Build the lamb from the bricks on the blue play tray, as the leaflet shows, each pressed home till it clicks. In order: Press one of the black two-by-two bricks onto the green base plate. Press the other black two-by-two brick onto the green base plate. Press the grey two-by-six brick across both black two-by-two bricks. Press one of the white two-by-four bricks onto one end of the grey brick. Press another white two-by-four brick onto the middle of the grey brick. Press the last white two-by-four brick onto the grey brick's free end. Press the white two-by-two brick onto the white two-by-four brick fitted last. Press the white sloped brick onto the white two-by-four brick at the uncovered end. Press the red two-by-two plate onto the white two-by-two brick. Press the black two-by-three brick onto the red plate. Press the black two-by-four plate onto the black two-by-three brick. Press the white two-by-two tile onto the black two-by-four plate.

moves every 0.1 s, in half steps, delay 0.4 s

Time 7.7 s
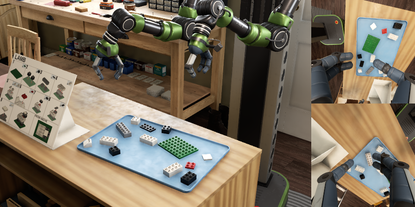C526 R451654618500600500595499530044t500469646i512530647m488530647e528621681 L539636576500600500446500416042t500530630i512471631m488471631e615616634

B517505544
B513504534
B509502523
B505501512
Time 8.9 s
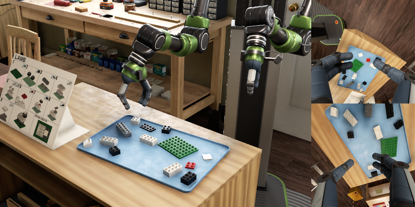C526 R477654564500600500584500554044t500469646i512530647m488530647e535621645 L572635547500600500470500405042t500530630i512471631m488471631e631616621

hold
hold
R503506501e498506496 L503506501e499506498
R503518501e498518496 L503518501e499518498
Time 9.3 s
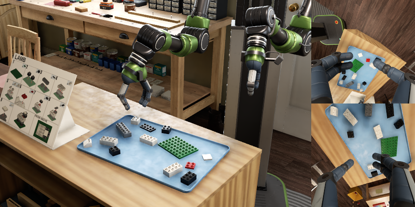C526 R477654564500600500584500554044t500469646i512530647m488530647e535621645 L572636546500600500470500405042t500530630i512471631m488471631e631616621

R503532501e498534496 L503534501e499534498
R503546501e499546498 L503548501e499546498
R503560501e500552500 L503560501e503554501
R503562501e500554500 L504562503e503554501
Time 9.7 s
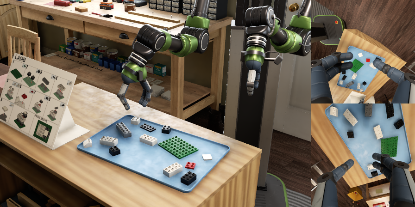C526 R477655564500600500584500554044t500469646i512530647m488530647e535622645 L572637546500600500469500405042t500530630i512471631m488471631e631617621

R504558503e500554500 L504558503e500554500
R502554504e499554498 L504554503e499554498
R502552504e499554498 L501552502e499554498
R501552502e498554496 L501552502e499554498
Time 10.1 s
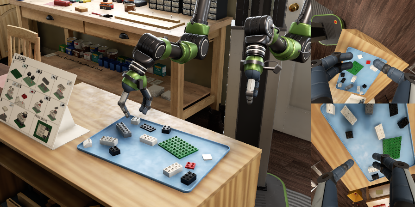C526 R477666564500600500584500554044t500469646i512530647m488530647e535630645 L572647546500600500470500405042t500530630i512471631m488471631e631625622

R503552501e498554496 L501552502e499554498
R503554501e499554498 L503554501e499554498
R503552501e499554498 L503554501e499554498
R504552503e499554498 L503554501e499554498
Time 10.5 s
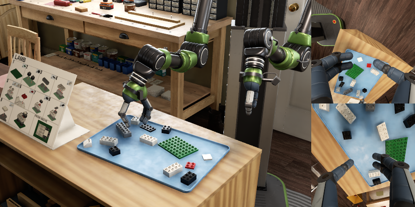C526 R477675564500600500584500554044t500469646i512530647m488530647e535639645 L572657546500600500470500405042t500530630i512471631m488471631e631635622

R504550503e499554498 L504552503e499554498
R502550504e499554498 L504552503e499554498
R501550502e498554496 L504550503e498552496
R501544502e497552495 L501542502e497552495
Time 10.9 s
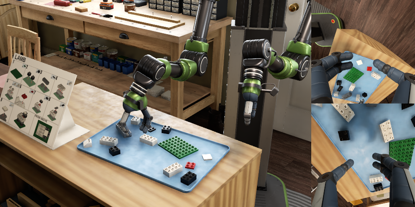C526 R477683564500600500584500554044t500469646i512530647m488530647e535648645 L572665546500600500470500405042t500530630i512471631m488471631e631644622

R503530501e497542495 L501530502e494540494
R503514501
hold
hold
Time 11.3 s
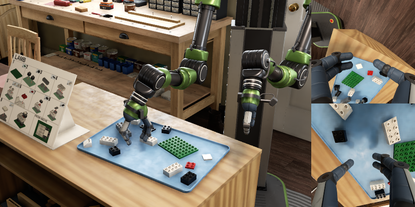C526 R477693564500600500584500554044t500469646i512530647m488530647e535658645 L572674546500600500470500405042t500530630i512471631m488471631e631653622

R499498503
R480498506
R456496510
R419496518
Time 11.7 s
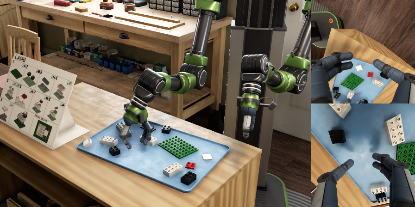C526 R477694564500600500584500554044t500469646i512530647m488530647e535661645 L572675547500600500470500405042t500530630i512471631m488471631e631656621

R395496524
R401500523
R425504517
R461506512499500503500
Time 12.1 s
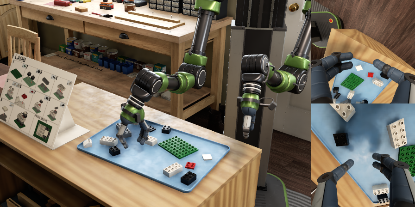C526 R471693565500600500584499554044t500469646i512530647m488530647e532660644 L572675547500600500470500405042t500530630i512471631m488471631e631656621

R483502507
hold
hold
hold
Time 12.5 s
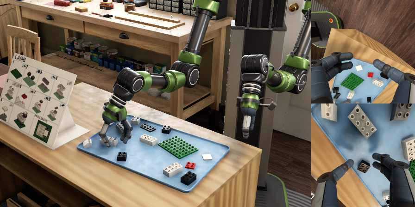C526 R456694568501600500584499554044t500469646i512530647m488530647e525657642 L572675547500600500470500405042t500530630i512471631m488471631e631656621

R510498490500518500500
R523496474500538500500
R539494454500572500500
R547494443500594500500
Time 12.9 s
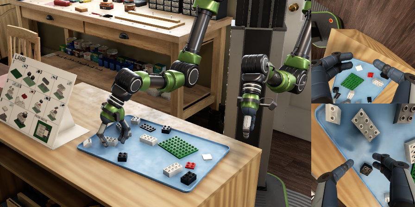C526 R456694568500600500584500554044t500469646i512530647m488530647e525657643 L572675547500600500470500405042t500530630i512471631m488471631e631656621

R541496449500590500500
R527500465501570502500
R514500484501542502500
hold
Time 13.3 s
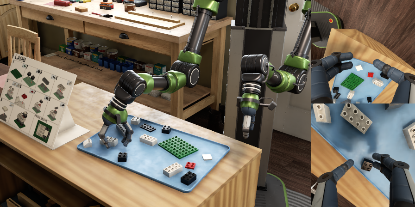C526 R462694561501600500599499516044t500469646i512530647m488530647e526655636 L572675547500600500470500405042t500530630i512471631m488471631e631656621

hold
hold
hold
R504516500
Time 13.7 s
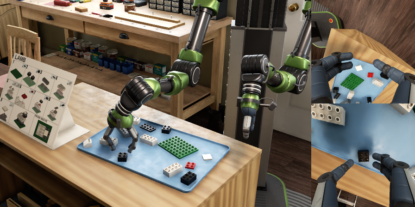C526 R464694558500600500600500492044t500469646i512530647m488530647e526651630 L572675547500600500470500405042t500530630i512471631m488471631e631656621

R505532502497500499500t500505500i500496500m500496500
R505542502i500495500m500495500
R504536503t500505500i500495500m500495500
R504524503t500505500i500495500m500495500
Rt500507498i500495499m500495499
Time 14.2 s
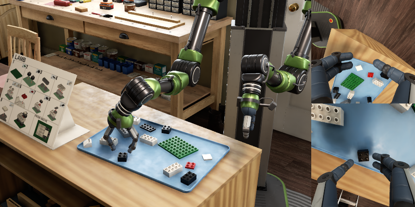C526 R464696558500600501600500492043t500469646i512530647m488530647e526651630 L572675547500600500470500405042t500530630i512471631m488471631e631656621

Rt500502500i500497500m500497500
R501498502t500508497i500494498m500494498
R501490502t500517494i500486496m500486496
R503482501500498500500t500527488i500479492m500479492
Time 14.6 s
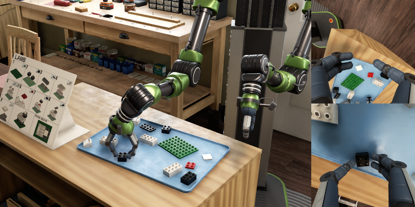C526 R464702558500600499600500492031t500476646i512524647m488524647e526652631 L572675547500600500470500405042t500530630i512471631m488471631e631656621

R511466503500496500500t500525489
R527454508500492500500i500479492m500479492
R568450516500480500500
R609456526502466499500
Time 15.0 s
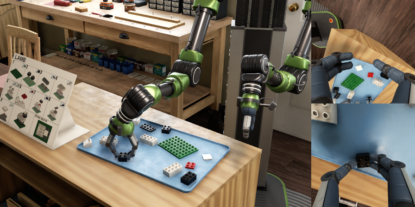C526 R464701558500600499600500492026t500479644i512522646m488522646e526652631 L572675546500600500470500405042t500530630i512471631m488471631e631656621

R640468532502456499500
R650480535503450496500
R655492535503448496500
R655502535502446495500
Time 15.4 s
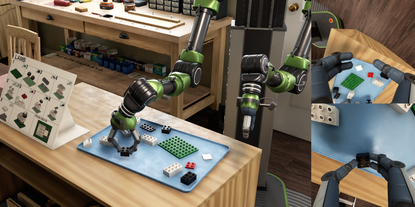C526 R473694560500600500600500502025t500480644i512522646m488522646e531656635 L572675546500600500470500405042t500530630i512471631m488471631e631656621

R653512536502442495500
R646520535502442495500
R614526527502448495500
R578526519500460496500
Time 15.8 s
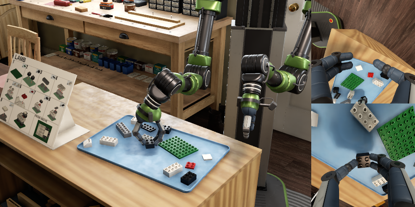C526 R495692565501600501596499527025t500480644i512522646m488522646e543663647 L572675547500600500470500405042t500530630i512471631m488471631e631656621

R539520509500476496500
R518510504499488498500
hold
hold
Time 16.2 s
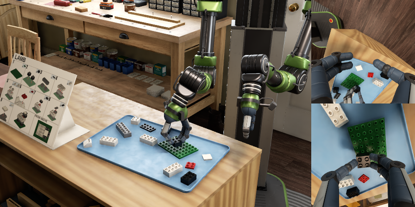C526 R517695570503600503583496555025t500480644i512522646m488522646e549666659 L572675547500600500470500405042t500530630i512471631m488471631e631656621

hold
R501504502
R499508503499500498500
R499512503
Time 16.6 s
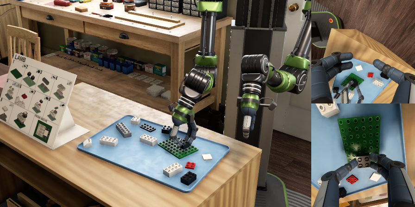C526 R520697570504600503579495562025t500480644i512522646m488522646e550666661 L572675546500600500470500405042t500530630i512471631m488471631e631656621

R501510502
R501508502498500501500
R503508501
R502512504
R503514505
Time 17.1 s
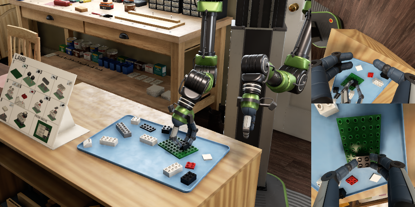C526 R520699571505600502579495562025t500480644i512522646m488522646e550667661 L572675547500600500470500405042t500530630i512471631m488471631e631656621

R504522507
R504526507
R504524507
hold
